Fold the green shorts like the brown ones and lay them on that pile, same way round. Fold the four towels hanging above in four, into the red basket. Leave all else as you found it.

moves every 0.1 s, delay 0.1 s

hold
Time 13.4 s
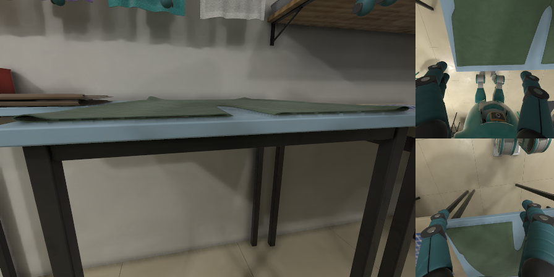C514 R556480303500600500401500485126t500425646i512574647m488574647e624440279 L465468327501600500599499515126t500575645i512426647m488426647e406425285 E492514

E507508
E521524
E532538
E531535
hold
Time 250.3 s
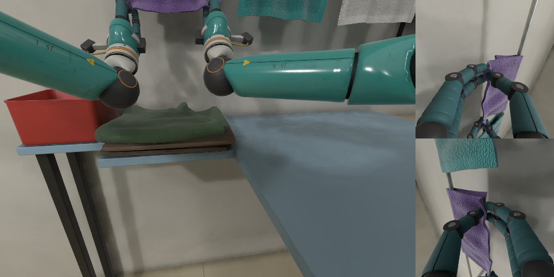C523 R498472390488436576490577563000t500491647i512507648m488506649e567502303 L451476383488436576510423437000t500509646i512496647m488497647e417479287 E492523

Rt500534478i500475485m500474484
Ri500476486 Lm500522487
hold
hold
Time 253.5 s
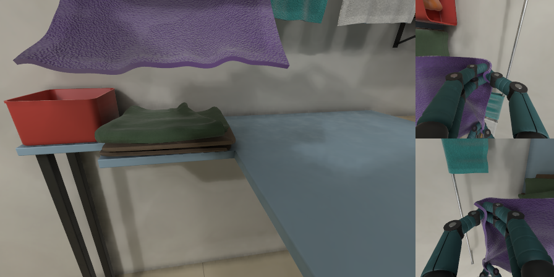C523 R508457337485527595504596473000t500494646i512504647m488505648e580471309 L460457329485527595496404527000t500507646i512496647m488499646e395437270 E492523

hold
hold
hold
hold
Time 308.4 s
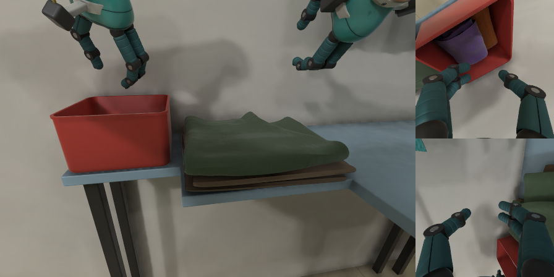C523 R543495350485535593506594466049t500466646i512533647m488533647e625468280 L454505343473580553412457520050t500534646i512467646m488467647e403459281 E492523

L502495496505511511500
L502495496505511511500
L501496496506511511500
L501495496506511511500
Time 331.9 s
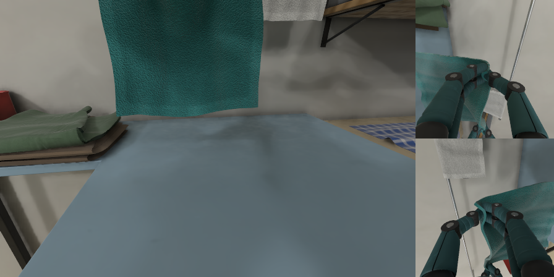C523 R511461335485531594505595470000t500492645i512503647m488503647e584471308 L464461328485530594495405530000t500505646i512496647m488496647e400428269 E492523

R500503499498500500500 L500503499498500500500
R500507499497500500500 L500507499497500500500
R500509499497500500500 L500510499497500500500
R500510498497500499500e502500500 L500511499496500499500
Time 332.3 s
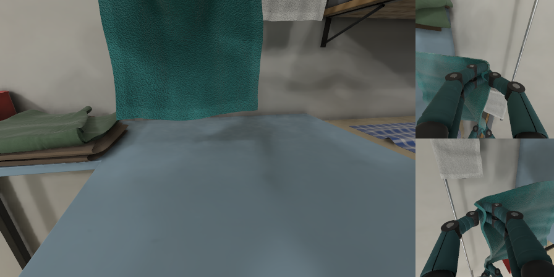C523 R511463335485534593505594467000t500492645i512503647m488503647e584472308 L464463327485533593495406533000t500505646i512496647m488496647e400428269 E492523

R499511498496500499500e503498500 L500511499496500499500
R499511499496500500500e504497499 L500511499496500500500
R500512500496500500500e505498499 L500512499495500500500
R500513500495500499500e505499500 L500513500495500499500
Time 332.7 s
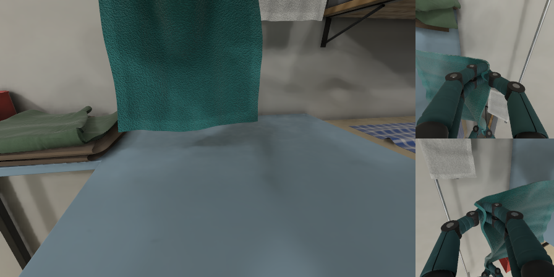C523 R511468334486539591506592462000t500492645i512503647m488503647e586471307 L464469327485539591494408539000t500504646i512496647m488496647e400430270 E492523

R500513500495500499500e506495499 L500513500496500499500
R500513500496500500500e508491497 L499514500496500499500
R499515501497500500500e508492498 L500516501496500500500
R499516502497499500500e507493497 L500516502497500500500
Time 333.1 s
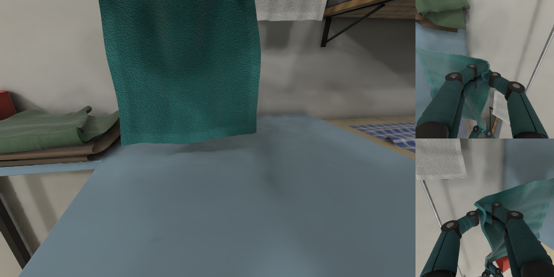C523 R511475334486544589507590456000t500492645i512503647m488503647e588468307 L463475327486545588493411544000t500504646i512496647m488496647e400432271 E492523

R500517503497499500500e506499497 L500517503497500500500
R500516504497500500500 L499517504498500499500
R499518505497500499500 L499518505497500499500
R499518506497500499500 L499517506497500500500
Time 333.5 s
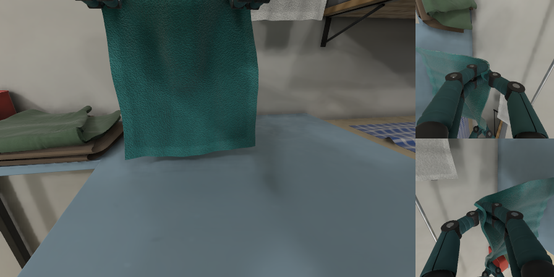C523 R511481336486548587507588453000t500492645i512503647m488503647e590468306 L463482328486548587492412547000t500504646i512496647m488496647e400435273 E492523

R499516507 L499516507498500500500
R499515508498500500500 L499516508498501500500
R498515511497500500500 L499515511497501499500
R498515513 L498514513
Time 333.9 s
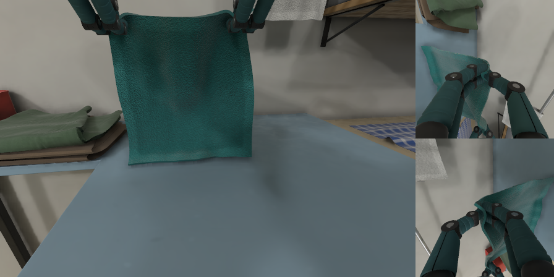C523 R511488339486551585508586450000t500493645i512503647m488503647e591472306 L463489331487551585493414550000t500504646i512496647m488496647e400439275 E492523

R498514514498500500500 L498514514498500500500
R498513515498500500500 L498514514498500500500
R498513515498500500500 L498513515498500500500
R498513515498500499500 L498513515498500500500
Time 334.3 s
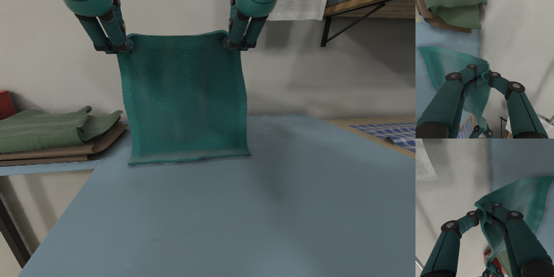C523 R509495346487554583508584447000t500493645i512503647m488503647e591476305 L462495338487554583492416554000t500504646i512496647m488496647e400444276 E492523

R498513515498499499500 L498513515498500499500
R498513515498499500500 L498513515498500499500
R498512514498500500500 L498512514498500500500
R498513514498500500500 L498513514498500500500e503503503
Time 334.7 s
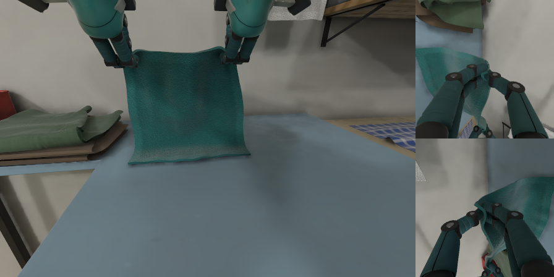C523 R508501352487557581509582444000t500493645i512503647m488503647e591478305 L461501345487557581491418556000t500504646i512496647m488496647e400447278 E492523

R498513514498500500500e497511499 L498513514498500500500
R499512513498500500500e497511499 L499512513498500500500
R498512513498500500500 L498512513
R498512513498500500500 L498513513498500499500
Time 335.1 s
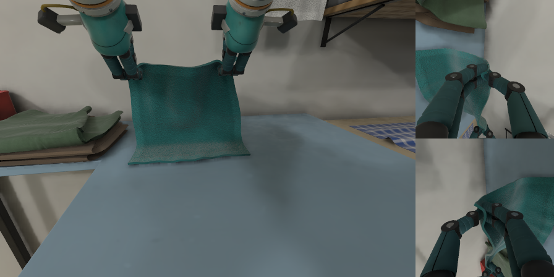C523 R507507358487559580509581442000t500493645i512503647m488503647e589482305 L460507351487559580491419558000t500504646i512496647m488496647e402450279 E492523

R498511512 L498511512
R499511512499500500500 L498511511498500500500
R499511511498500500500 L499510511
R498510511 L499510511499500500500
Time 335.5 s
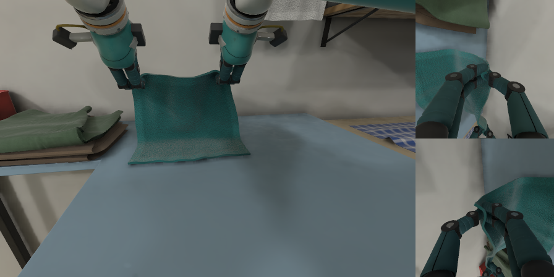C523 R507511363487560579509580440000t500493645i512503647m488503647e588483305 L459511355487561578491421560000t500504646i512496647m488496647e403452280 E492523

R498510511499500500500 L499510511499500499500
R499509510498500499500 L498509510498500499500
R499508509 L499508510
R499507509499500500500 L499508509499500500500
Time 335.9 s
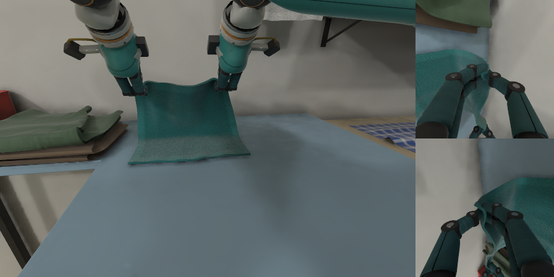C523 R506515368488563577510578438000t500493645i512503647m488503647e587485305 L458515360488563577490422562000t500504646i512496647m488496647e404455282 E492523

R499508509 L499508508
R499507508499500500500 L498507508499500500500
R499505507498500500500 L499506508498500500500
R499504507 L499505506
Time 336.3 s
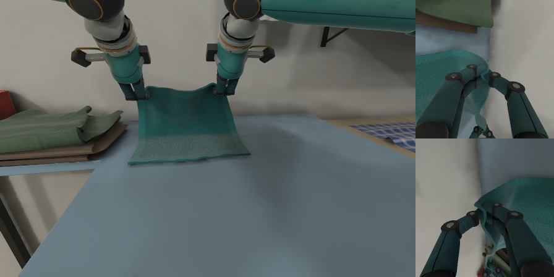C523 R505518371488564576510577437000t500493645i512503647m488503647e585486305 L457519364488564576490423563000t500504646i512496647m488496647e406457283 E492523

R499503504
L500501501
hold
hold
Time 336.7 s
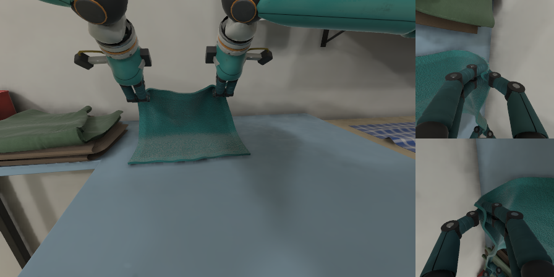C523 R505519373488564576510577436000t500493645i512503647m488503647e584486306 L457520365488564576490423564000t500504646i512496647m488496647e407457283 E492523

hold
R502500498499500500500 L501500497499500500500
R503500495 L502500494
R504500493498500500500 L503499493498501499500
R504501492498500499500 L503500492
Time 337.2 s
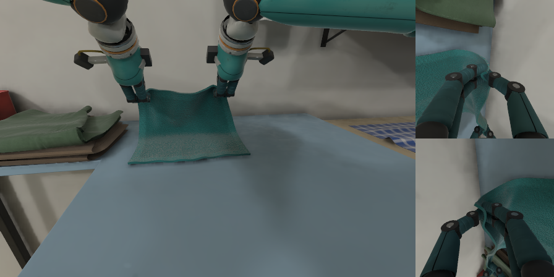C523 R506520371488565575510576436000t500493645i512503647m488503647e585486305 L458520363488565575490424564000t500504646i512496647m488496647e406457283 E492523

R504501492498500499500 L503501491498500500500
R504503491 L503503490498500500500
R504503490498500500500 L504503490498500500500
R504504489498500500500 L503504490498500500500
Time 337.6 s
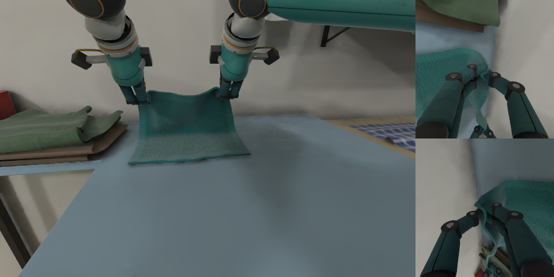C523 R508521367488567573510574434000t500493645i512503647m488503647e587486305 L459520359489567573490426567000t500504646i512496647m488496647e406457283 E492523

R504505489498500500500 L503505489498500499500
R504507488498500499500 L502507488498500499500
R503507488497500499500 L502507488497500500500
R503507489 L503508488497500500500
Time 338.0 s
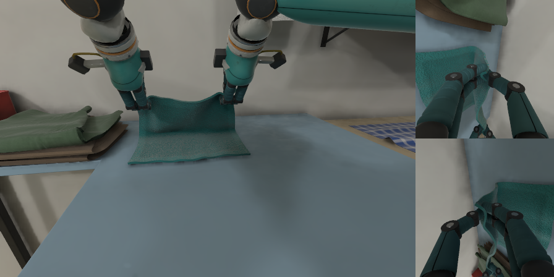C523 R510523362489570571511572431000t500493645i512503647m488503647e590487304 L461523354490570571489428569000t500504646i512496647m488496647e405457282 E492523

R504508489498500500500 L503509488498500500500
R503510489497500500500 L502510488497500500500
R503510490497500499500 L502510490497500499500
R503511490497500499500 L503511490497500499500
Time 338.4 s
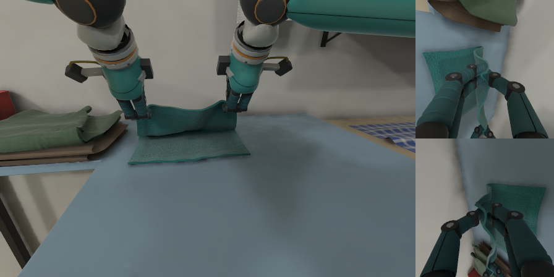C523 R511527357489572568511569429000t500493645i512503647m488503647e591488302 L462527349490572568489431571000t500504646i512496647m488496647e405459282 E492523

R503511490497500500500 L503511490497500500500
R503511491497500500500 L502511491497500500500
R502512492 L501511491
R501512492498500499500 L501512491498500500500
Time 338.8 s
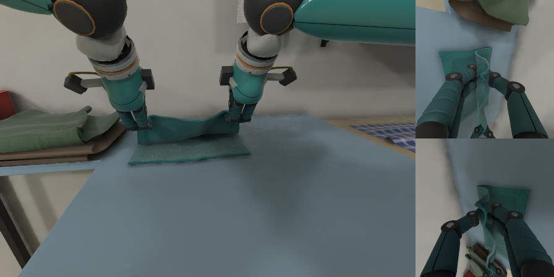C523 R512531354489575566512567426000t500493645i512503647m488503647e593490301 L463531346490575566489434574000t500504646i512496647m488496647e405461283 E492523

R501511492497500499500 L501511493497500500500
R501510493 L501510494
R501510494498500500500 L501510494498500499500
R501510495498500500500 L501510495498500499500
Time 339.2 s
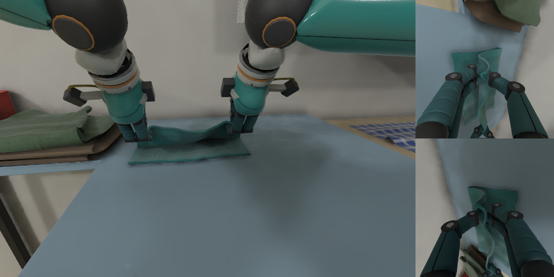C523 R513537350490577563512564424000t500493645i512503647m488503647e593492300 L463536342490577563489436576000t500504646i512496647m488496647e405464283 E492523

R500509496498500500500 L501509496e502501501
R500508496 L501508496499500500500
R501507497499500500500 L501506497498500500500
R501507497 L500507497
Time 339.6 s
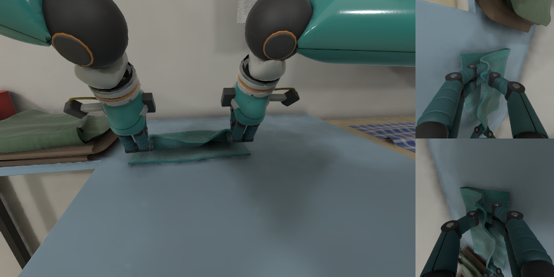C523 R513540348490578561512562423000t500493645i512503647m488503647e593494300 L464540340491578562488438577000t500504646i512496647m488496647e406465283 E492523

R500504499499500500500
L500501499
hold
L500500500
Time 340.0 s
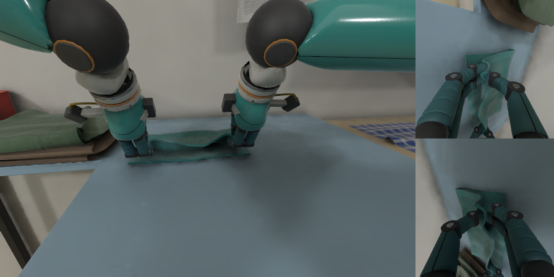C523 R513542347490579561512561422000t500493645i512503647m488503647e593494299 L464542339491579561488439578000t500504646i512496647m488496647e406465283 E492523

Rt500527484i500477487m500477487 Lt500471481i500522487m500522487
R500500499t500518489i500486491m500486491 Lt500481487i500514491m500514491
R499500499t500501497i500504497m500504497 L500501500t500501496i500497497m500497497
Rt500488501i500516500m500516500 Lt500515500i500486500m500485500
Rt500485501i500517500m500518500 Lt500518501i500483501m500483501
Rt500485502i500515501m500516501 Lt500518501i500484501m500484501
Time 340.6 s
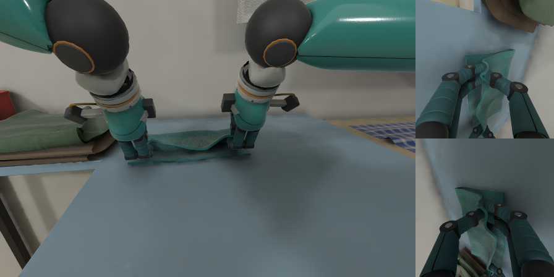C523 R513542347490579561512561422000t500491643i512508646m488508646e593494299 L464542339491579561488439578000t500508644i512492645m488492645e406465283 E492523

Rt500493501i500507501m500507501 Lt500507500i500493500m500493500
Rt500499500i500502500m500501500 Lt500501500i500499500m500499500
Rt500501500i500499500
hold
hold
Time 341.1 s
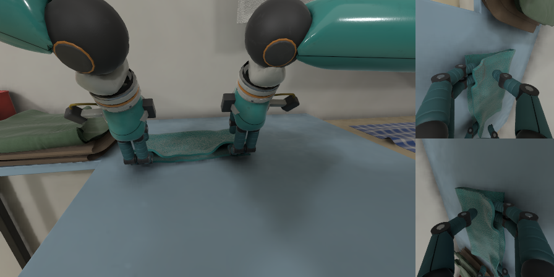C523 R513542347490579561512561422025t500479645i512520646m488520646e593494299 L464542339491579561488439578025t500522645i512480647m488480646e406465283 E492523

hold
R501500496 L500500497
R501499493 L500500493
R502499491 L501499490
R502499490500500499500 L501499489499500500500
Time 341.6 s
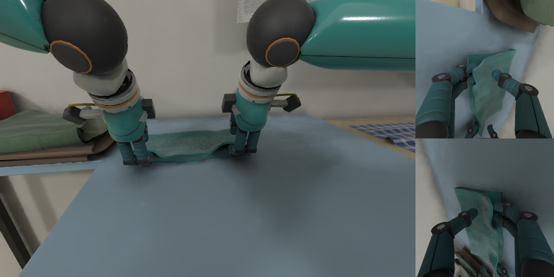C523 R513542346490579561512561422024t500479645i512520646m488520646e594494299 L464542338491579561488439578025t500521645i512480647m488480646e405465283 E492523

R502499489499500499500 L501498490498500500500
R502498489498500500500 L501497490498500500500
R502494489497500500500 L502494489497500500500
R501491489496500499500 L502491489496500500500
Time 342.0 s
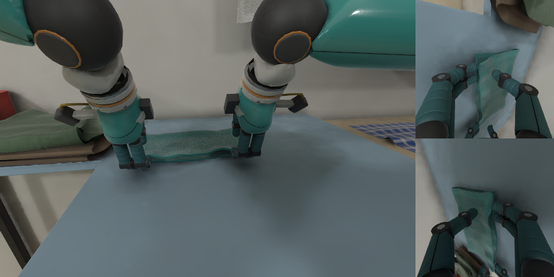C523 R514541341491580560513560421024t500479645i512520646m488520646e595494299 L465541333491580559488440579025t500521645i512480647m488480646e405465283 E492523

R500488491495500499500 L501488492495500499500
R500487493495500499500 L501487494495500499500
R501486495495500499500 L501487495496500500500
R500487496496500500500 L500488496496500500500
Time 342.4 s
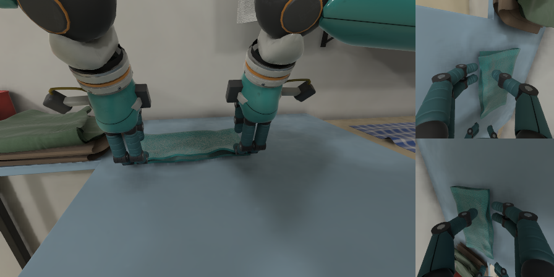C523 R515536337492584554513555417024t500479645i512520646m488520646e595491300 L465536329492584554487446583025t500521645i512480647m488480646e404460282 E492523

R500488497496500500500 L500488498496500499500
R500489498496500499500 L501488499496500499500
R500490500497500499500 L500490499496500500500
R500492500497500500500 L500492500
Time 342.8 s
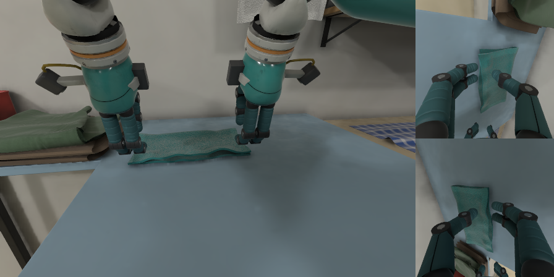C523 R515531335493587549514550414024t500479645i512520646m488520646e594488301 L466531328493587549487451586025t500521645i512480647m488480646e403456281 E492523

L500495500499500500500
R500498500
hold
hold
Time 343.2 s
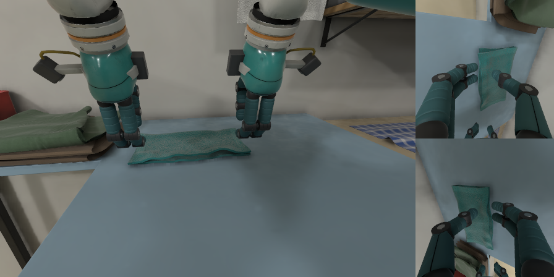C523 R515529335493588547514547413024t500479645i512520646m488520646e594486302 L466529328492588547487453587025t500521645i512480647m488480646e403455281 E492523

R502499500502500500500t500495500i500505500m500504500 L501499502499497499500t500505500i500495500m500495500
R504497501503500500500t500487500i500513500m500513500 L501498503499494498500t500511500i500489500m500489500
R506496501503500500500m500512500 L502497504499492497500
R506495500503500501500 L502497504499492497500
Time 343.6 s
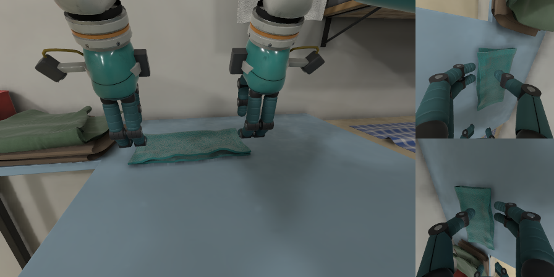C523 R516528336493587549514550414039t500471645i512527647m488527647e595486301 L466528329492589545481454587038t500528645i512474647m488474646e404455281 E492523

R506495500504500501500 L503497504499491497500
R507494501505500500500 L503497505498490496500
R507494501505500500500 L503497506498490496500i500499500m500499500
R507493502505500501500 L503498506498489496500
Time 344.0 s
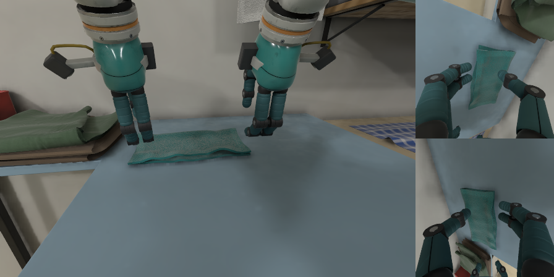C523 R519525336492583555513555418050t500466645i512533647m488533646e598485300 L467527331490590542466457584046t500532645i512469647m488469646e406455282 E492523

R507493502505500501500 L505498506498488496500
R508492502505500501500 L505498507498488496500
R508492502506500501500 L504498508498487495500
R508491502506500501500 L505498508498487495500
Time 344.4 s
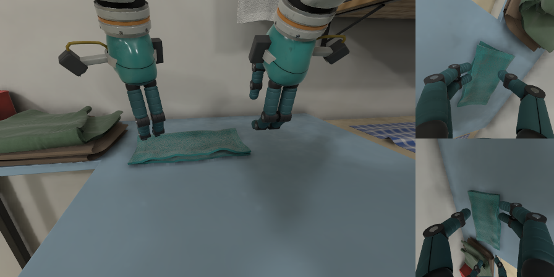C523 R523521337490578562512563423050t500466645i512533647m488533646e603483297 L469526334489592537446463576047t500532645i512469647m488469646e409457285 E492523

R508491502506500500500 L505499508498487495500e509499504
R508491502506500500500 L505499508498486495500
R508491502507500501500 L506499509498485495500
R508490503507500501500 L507499509498485495500
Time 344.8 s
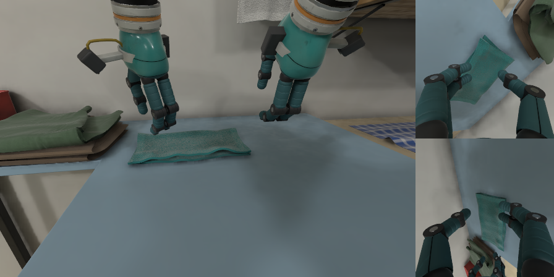C523 R526518338489573568512569428050t500466645i512533647m488533646e606482296 L471525337488594533431469565047t500532645i512469647m488469646e412457286 E492523

R508489504507500501500 L507500509498485495500
R507489505507500501500 L506500509498485494500
R507489505507500501500 L507501510498485494500
R507488505507500501500 L508502511498485495500
